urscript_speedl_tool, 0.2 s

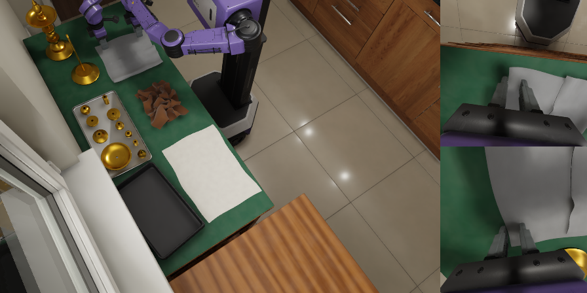R -464 1322 1104, 1 100 -2, 49 -2 -87, 27. L -312 1322 1187, 1 100 -1, 49 -1 -87, 27. Base. Camera 1335, 6 91 41, 100 -7 0

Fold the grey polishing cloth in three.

speedl(in_tool([0.003, 0.012, -0.004, 0.00, 0.00, 0.00]), a=5) # right
rq_move(196) # right
speedl(in_tool([0.001, 0.009, 0.001, -0.03, -0.01, 0.00]), a=5) # left
rq_move(196) # left
set_base([0.000, 0.000, 0.00])
